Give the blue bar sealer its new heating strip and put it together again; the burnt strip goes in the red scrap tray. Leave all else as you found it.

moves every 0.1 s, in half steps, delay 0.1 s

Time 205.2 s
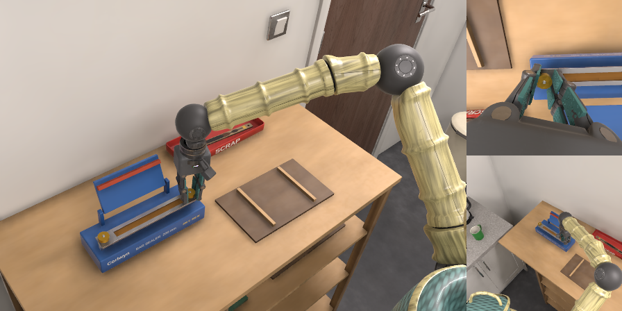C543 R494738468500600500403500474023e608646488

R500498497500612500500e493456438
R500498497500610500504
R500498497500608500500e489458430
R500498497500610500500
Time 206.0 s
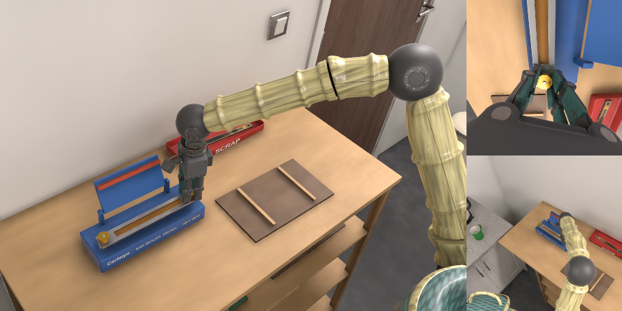C543 R494738468500600499470501595023e604629459

hold
hold
R500498497500484500513
R500498497500464500500
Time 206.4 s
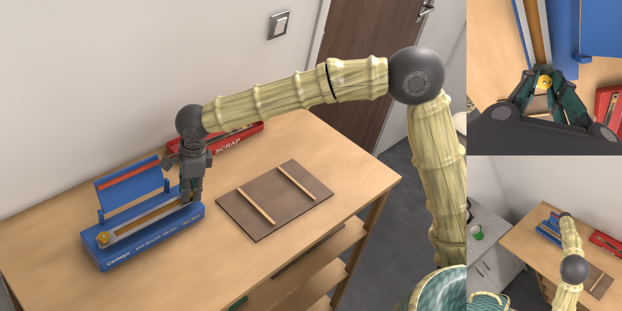C543 R494738468500600500477500597024e602628454

R501498498500432500500
R502500501502406501500e519526570
R502502501502392501500
R499502502500390500500e516540580
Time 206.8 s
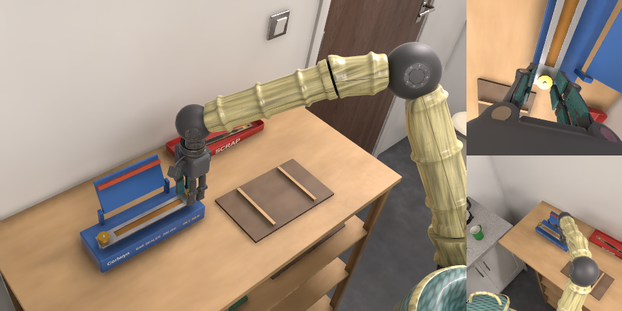C543 R494738468500600500429500570037e605631463

R498500499501392498500e513544578
R500500500501392498500
R500500500500392500500e509544566
R500498500500392500500
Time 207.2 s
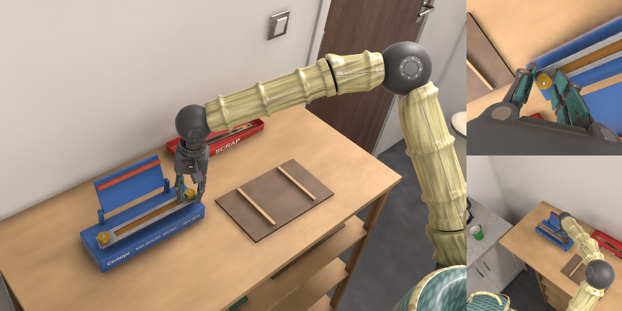C543 R494738468500600500400500496037e607639479

R500500500500390500500e505548558
R500502497501390498500e504550557
R500502500501390498500
R500500500500390500500e502546546
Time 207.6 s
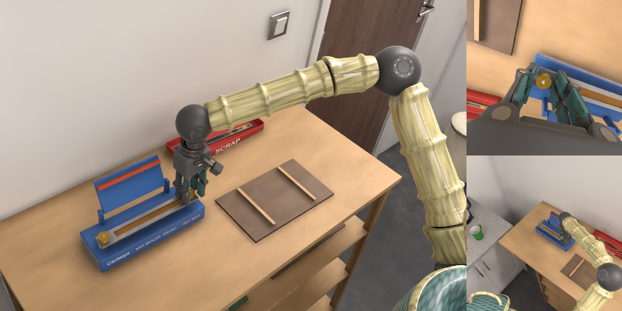C543 R494738468500600500434500425037e609649491

R500500497500392500500
R500500500500392500500e499546539
R500500500501392498500
R500500500501390498500e495544534
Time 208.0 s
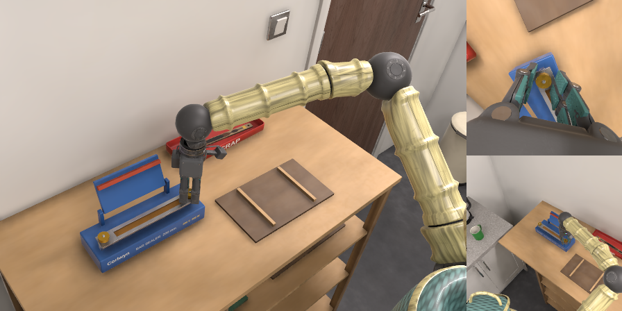C543 R494738468500600500509500400037e609659500

R500500497500390500500
R500502500500392500500e497542528
R500500500502390501500
R498500499502390501500e495540524
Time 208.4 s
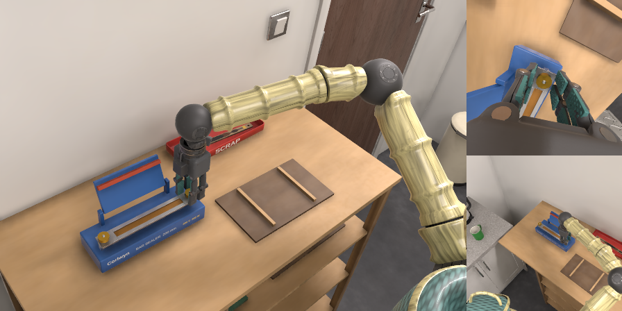C543 R494738468500600500579500438037e608667506

R500500497501390498500
R501502498501390498500e493538520
R500500500500390500500
R500500500500396500500e496536516
